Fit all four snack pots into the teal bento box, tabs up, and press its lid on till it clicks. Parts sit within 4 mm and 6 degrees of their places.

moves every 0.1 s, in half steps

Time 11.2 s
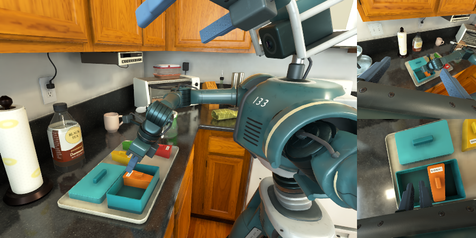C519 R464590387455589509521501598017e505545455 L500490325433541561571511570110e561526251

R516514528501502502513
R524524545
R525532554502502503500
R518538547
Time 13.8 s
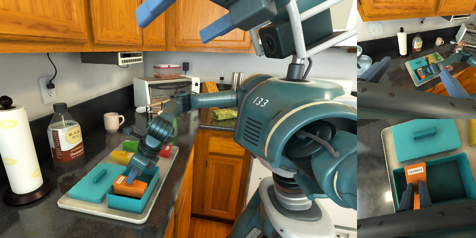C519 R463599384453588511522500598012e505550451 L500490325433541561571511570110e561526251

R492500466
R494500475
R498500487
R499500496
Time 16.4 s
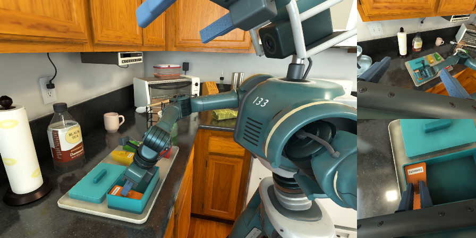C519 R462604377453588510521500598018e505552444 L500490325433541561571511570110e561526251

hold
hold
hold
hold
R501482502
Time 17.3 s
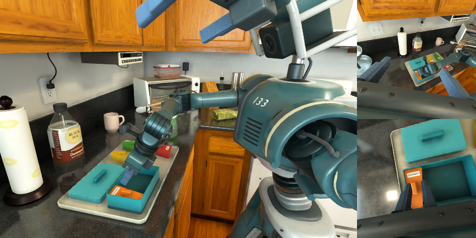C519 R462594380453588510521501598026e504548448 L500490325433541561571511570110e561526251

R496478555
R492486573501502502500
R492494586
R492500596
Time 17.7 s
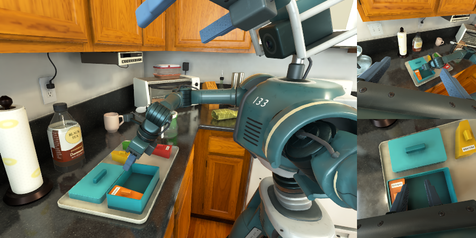C519 R461592397452587510522500598035e506546461 L500490325433541561571511570110e561527251

R490502600
R491502602501502502500
R491502602
R490502600
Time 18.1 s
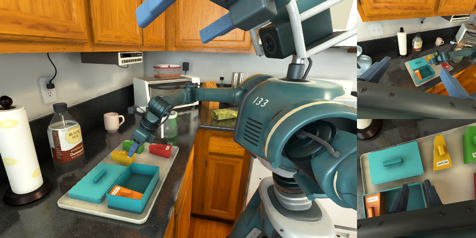C519 R459592419452587511523500597035e514547480 L500490325433541561571511570110e561527251

R490502600
R490502600
R491502602501502502500e554494562
R491502602e557492560
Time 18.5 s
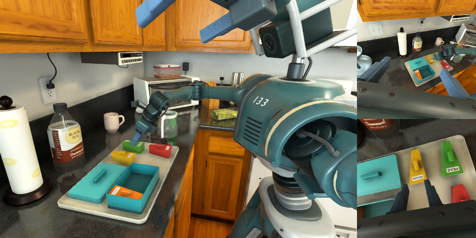C519 R457592441451586512523500597035e525546495 L500490325433541561571511570110e561527251

R490502600e553494551
R490502597e555498547
R491500594500502503500e552498539
R492500576e542496529
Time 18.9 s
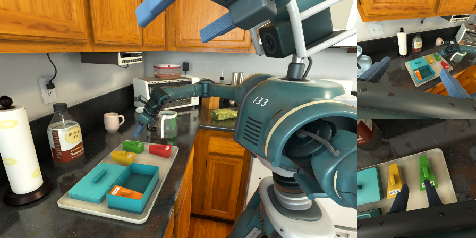C519 R455593462450586512524500597035e537545505 L500490325433541561571511570110e561526251

R495504554e525498516
R496500528
hold
hold
hold
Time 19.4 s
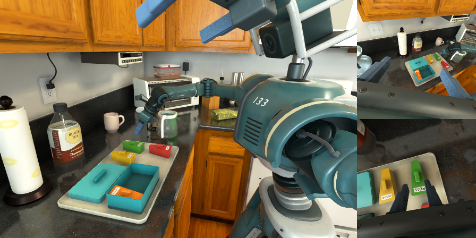C519 R454593467450586512524500597035e541545507 L500490325433541561571511570110e561527251

hold
R490520503
R479540508500500500496
R470550510
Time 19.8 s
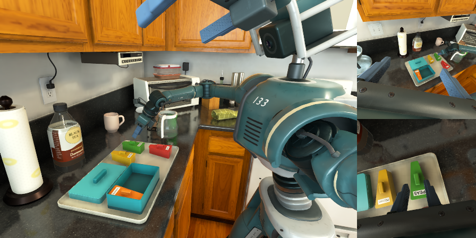C519 R451598468450586512524500597031e539547506 L500490325433541561571511570110e561527251

R470550510500500500496
R476542508
R484532505
R491516502
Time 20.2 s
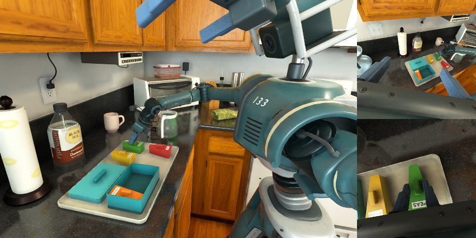C519 R447606470450586512524500597029e537550504 L500490325433541561571511570110e561527251

hold
hold
R500500500500500500480
hold
hold
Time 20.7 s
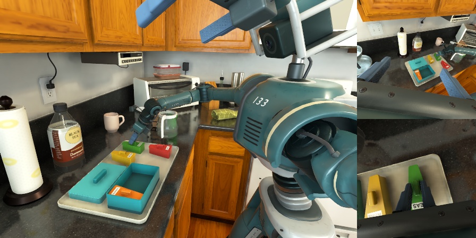C519 R446607470450586512524500597015e536551503 L500490325433541561571511570110e561527251

hold
hold
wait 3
R500476500
R500454500
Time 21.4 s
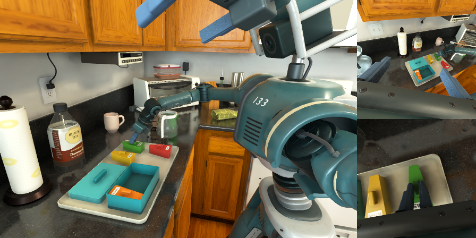C519 R446607470450586512524500597012e536550504 L500490325433541561571511570110e561527251

R500438500
R500436497
R504444485
R506458468500498500500e487480492
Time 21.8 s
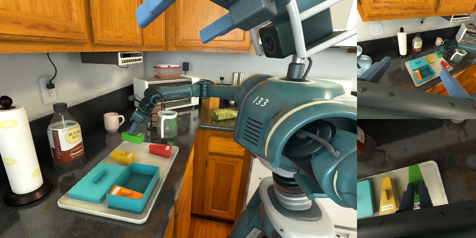C519 R447593469450586512524500597012e536546504 L500490325433541561571511570110e561527251

R511472447e480482487
R516484431
R519494416
R519500406
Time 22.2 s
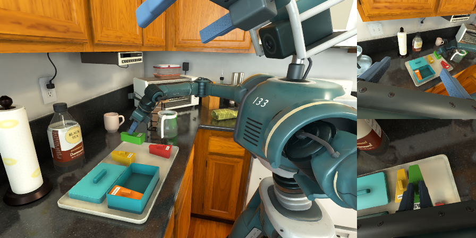C519 R450588454450586512524500597012e531543500 L500490325433541561571511570110e561526251

R521504402
R523506400500498500500
R523506400
R522504399
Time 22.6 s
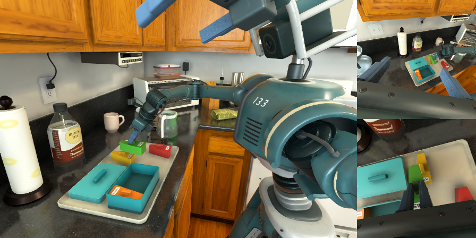C519 R454589433450586512523500597012e521545490 L500490325433541561571511570110e561526251

R522504399e453500433
R522504399500498500500e456496431
R523504400
R523504400
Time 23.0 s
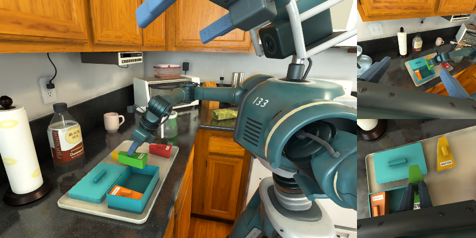C519 R459590411450586511522500598012e512545475 L500490325433541561571511570110e561526251

R521504402
R521504407500498500500
R517504425
R512502446
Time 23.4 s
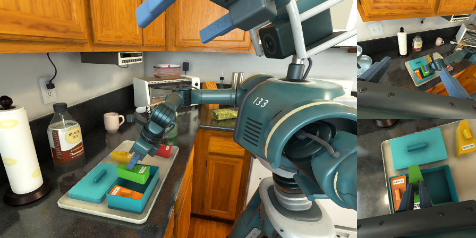C519 R463591393450586511521500598012e506546459 L500490325433541561571511570110e561526251

R507500472
hold
hold
hold
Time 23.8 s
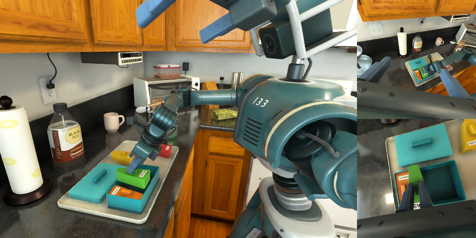C519 R464591388450586511521500598012e505546455 L500490325433541561571511570110e561526251

R500500500
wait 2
R500502500
R498506501
R497510500
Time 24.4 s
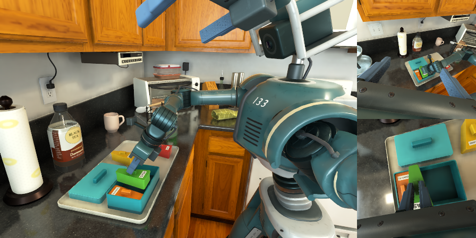C519 R464592388450586511521500598012e505547456 L500490325433541561571511570110e561526251

R498512501
R500512500
R500510500
R500510500
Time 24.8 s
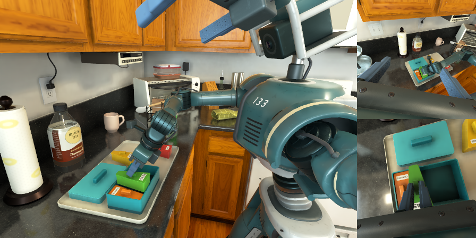C519 R464594388450586511521500598012e505548456 L500490325433541561571511570110e561526251

R500510500
R500512500
R500512500
R500510497
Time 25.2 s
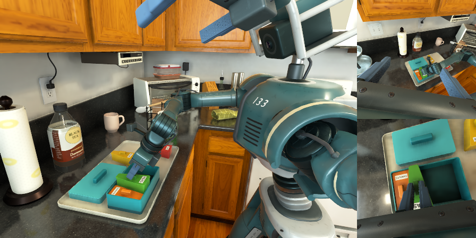C519 R464597388450586511521500598012e505549456 L500490325433541561571511570110e561526251

R500510497
R500512500
R500512500
R500510500
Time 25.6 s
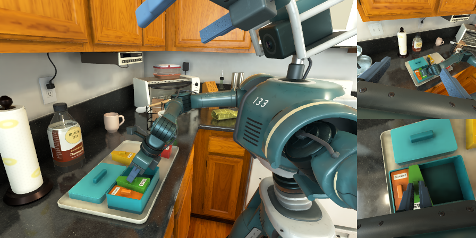C519 R464600387450586511521500598012e506550455 L500490325433541561571511570110e561526251

R500510497
R499510498
R500510500
R500510500
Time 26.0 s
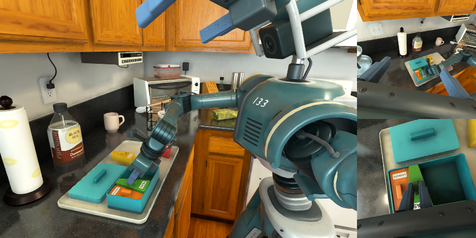C519 R464602387450586511521500598012e506552455 L500490325433541561571511570110e561526251

R500512500
R500512500
R500510500
R500508500
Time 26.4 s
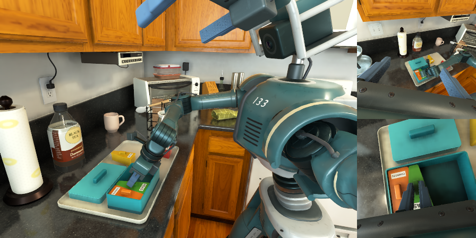C519 R464604387450586511521500598012e506553455 L500490325433541561571511570110e561526251

hold
hold
R500500500
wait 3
R500500500500500500510
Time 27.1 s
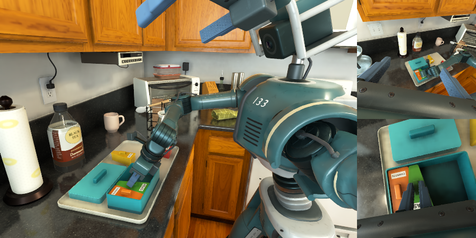C519 R464604387449586511521500598012e506553455 L500490325433541561571511570110e561526251

R500500500500500500507
hold
hold
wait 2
R501482502499498498500
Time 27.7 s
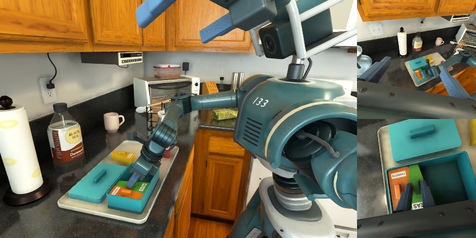C519 R464604387450586511521500598019e506553455 L500490325433541561571511570110e561526251

R504464505500494497500
R507456512499480496500
R508460521498464494516
R510466537500452493500
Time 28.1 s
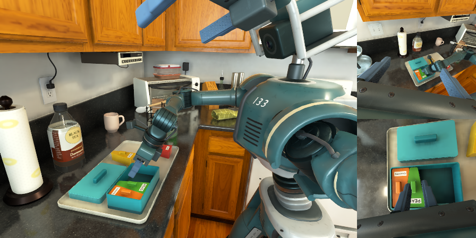C519 R465595391452587501502500600029e507548462 L500490325433541561571511570110e561526251

R513476548501446492500
R512486553502440489500
R513494555503436488500
R512498553504434489500
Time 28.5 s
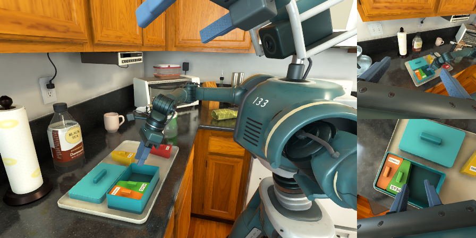C519 R468592402463591482458500591035e514546480 L500490325433541561571511570110e561527251

R511498552506434491500
R511500552506434491500
R512502549508434491500
R510502547510434493500
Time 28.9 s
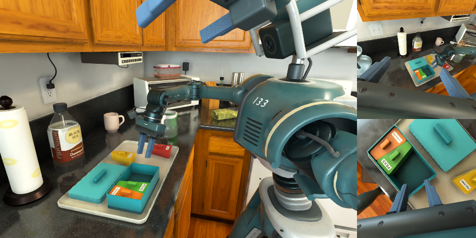C519 R470592412478594473424501565035e522545491 L500490325433541561571511570110e561526251

R510500547509434496500
R510500547509434496500
R509500546512434496500
R509500546512434499500
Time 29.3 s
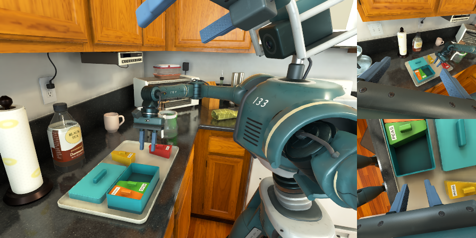C519 R473592423496597474401500515035e524545494 L500490325433541561571511570110e561526251

R510500547512434499500
R510500547510434500500
R510500547511434502500e504488505
R510500547511434504500e505484506
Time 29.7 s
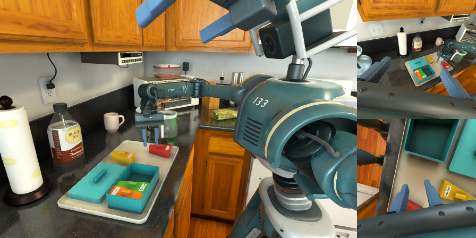C519 R475592434506598483406500467035e525543495 L500490325433541561571511570110e561526251

R510500547511434504500
R513500550509434506500
R511500552508434507500
R511500554509434508500
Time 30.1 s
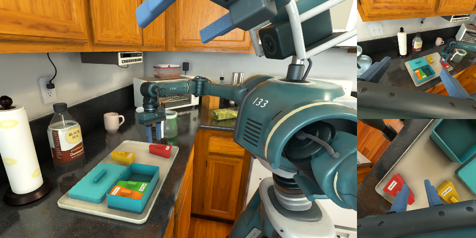C519 R478592445508599493433500426035e529542498 L500490325433541561571511570110e561526251

R513500558507436510500
R514500562504436509500
R514500562504440509500
R512500553503450508500
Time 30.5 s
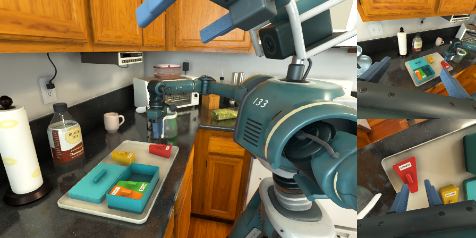C519 R481592458502600499472500404035e537541505 L500490326433541561571511570110e561526251

R508500541502464506500
R504500522502480503500
hold
R500500500
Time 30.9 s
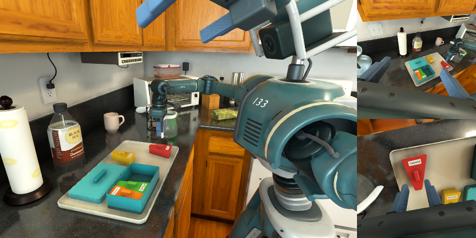C519 R481592462500600500485500401035e541542507 L500490325433541561571511570110e561526251

hold
hold
R500522500
R502546499500502500496
R502560499
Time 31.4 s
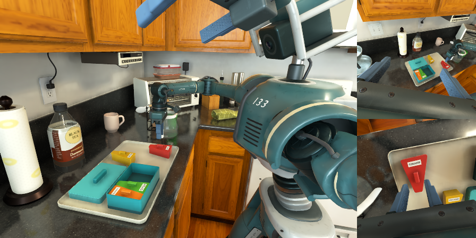C519 R482597462500600500484500401032e541543507 L500490325433541561571511570110e561526251

R500560500498500501496
R500550500
R500536500500500500500
R500518500
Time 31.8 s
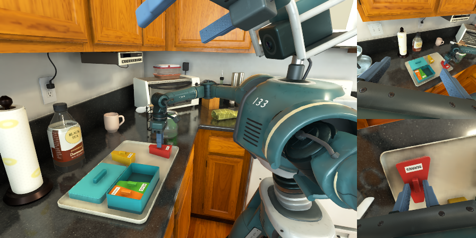C519 R482607462500600500484500401028e541547507 L500490325433541561571511570110e561526251

hold
R500500500
R500500500500500500481e501492502
hold
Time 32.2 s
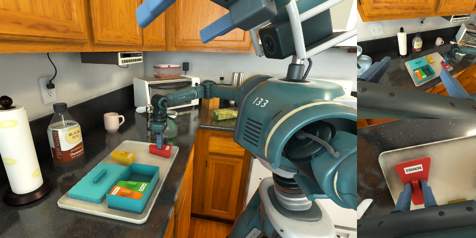C519 R482608462500600500484500401019e541547507 L500490325433541561571511570110e561526251

hold
hold
hold
hold
R500476500
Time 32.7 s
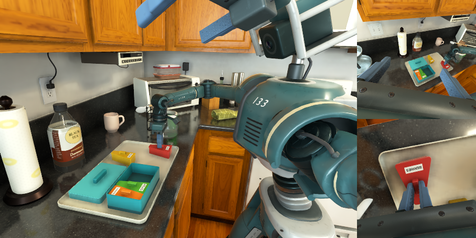C519 R482608462500600500484500401012e541547507 L500490325433541561571511570110e561526251

R502452499500502500500
R500434497500510500500
R498430494500522500500
R496442481500538500500
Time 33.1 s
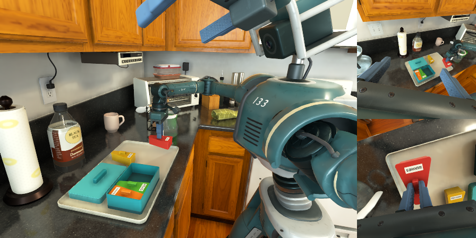C519 R481594461500600500472500404012e541543507 L500490325433541561571511570110e561526251

R492462466500550500500
R489478456500560500500
R488488451500566500500
R490496450499566498500
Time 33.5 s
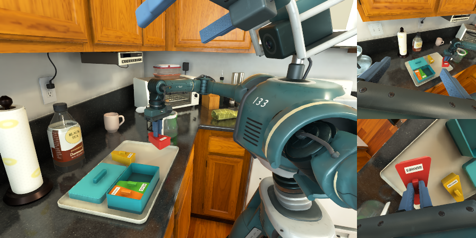C519 R479590451500600500433500426012e535541503 L500490325433541561571511570110e561526251

R490500453499566498500
R489502456500568500500e469492476
R490502457500568500500
R490500457500568500500
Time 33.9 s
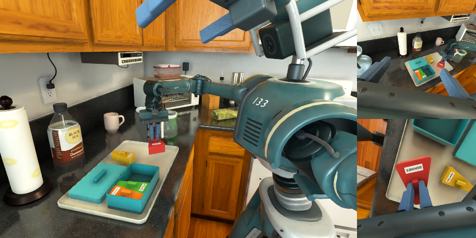C519 R477590442501600500408501462012e528540498 L500490325433541561571511570110e561526251

R490502457500568500500
R492502459501566502500
R492502459501566502500
R490502460500568500500
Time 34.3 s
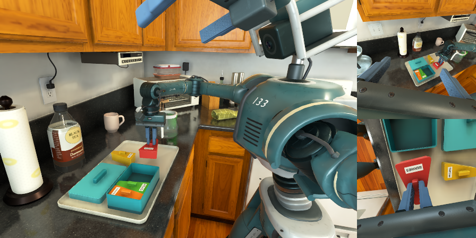C519 R475590432500600500401500517012e522540492 L500490325433541561571511570110e561526251

R490502460500568500500
R492502459498568501500
R492502459498568501500
R492502459500568500500
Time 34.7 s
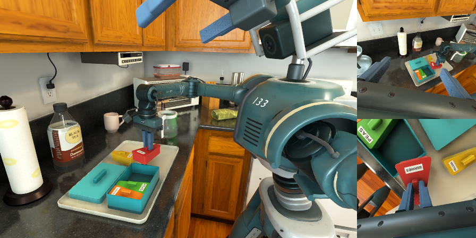C519 R473591423500600500422500563012e517541485 L500490325433541561571511570110e561526251

R490502457500566500500
R489502456500566500500
R489502456500568500500
R490502453500568500500
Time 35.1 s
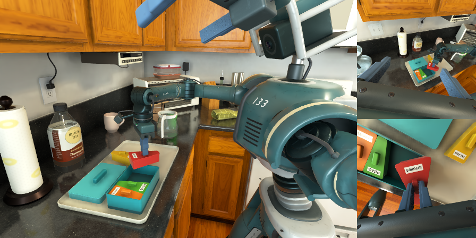C519 R471591414500600500462500593012e512541477 L500490325433541561571511570110e561526251

R490502450500568500500
R489502448500566500500
R488502447500562500500
R490502453500550500500
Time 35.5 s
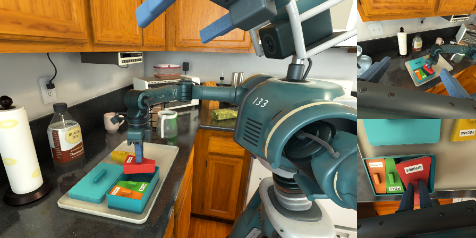C519 R468592402501600500509500600012e508542467 L500490325433541561571511570110e561526251

R492502463500538500500
R496502478500520500500
hold
hold
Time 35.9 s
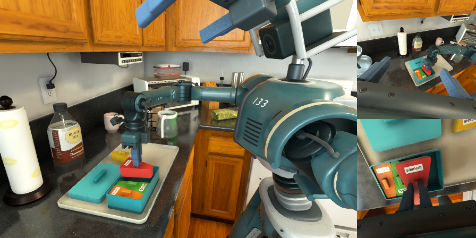C519 R468592398501600500521500598012e506542462 L500490325433541561571511570110e561526251

hold
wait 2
R500502503500502500500
R499508506
R498510504
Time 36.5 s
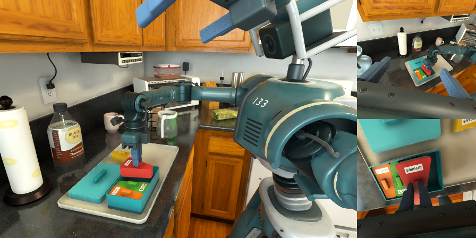C519 R468593399501600500522500598012e507542463 L500490325433541561571511570110e561526251

R498510501
R500510500
R502512499
R500510500
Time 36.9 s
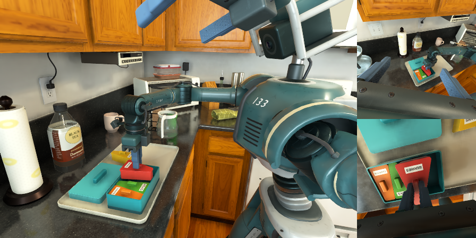C519 R467596399501600500522500598012e507543463 L500490325433541561571511570110e561526251

R500510500
R500512500
R500512500
R499510498
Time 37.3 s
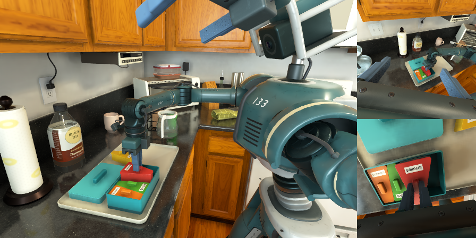C519 R467598399501600500522500598012e507545463 L500490325433541561571511570110e561526251

R499510498
R502510499
R500510500
R499510498
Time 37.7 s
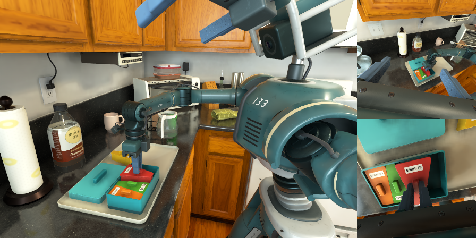C519 R467600399501600500522500598012e507546463 L500490325433541561571511570110e561526251

R499512498
R500512500
R500510500
R500510500
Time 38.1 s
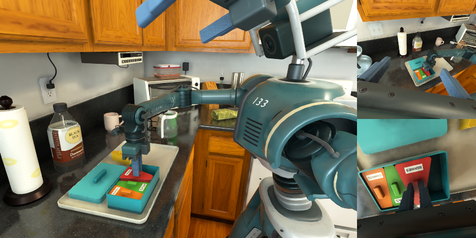C519 R467603399501600500522500598012e507547463 L500490325433541561571511570110e561526251

R500510500
R500510500
R500510500
R500508500
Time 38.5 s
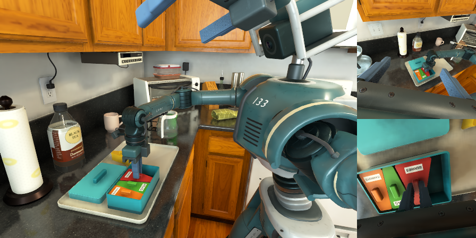C519 R467605399501600500522500598012e507548462 L500490325433541561571511570110e561526251

hold
hold
R500500500
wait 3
R500500500500500500510
